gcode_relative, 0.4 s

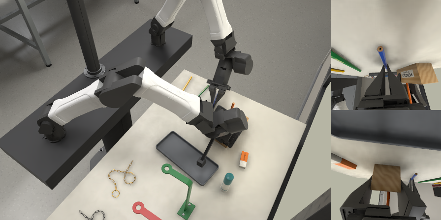R 524 48 29, 11 73 -67, -99 14 -1, 60. L 422 162 13, 13 -72 -68, 98 19 0, 7. Camera 636 -504 829, -34 52 -78, 83 56 1

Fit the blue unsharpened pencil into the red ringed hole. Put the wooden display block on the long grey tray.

T1 G91 G1 X-26.8 Y-18.8 Z28.5 A-1.4 B2.0 C0.1 S49.7
T2 G91 G1 X3.0 Y-1.2 Z49.0 A0.0 B-0.1 C-0.1 S0.0
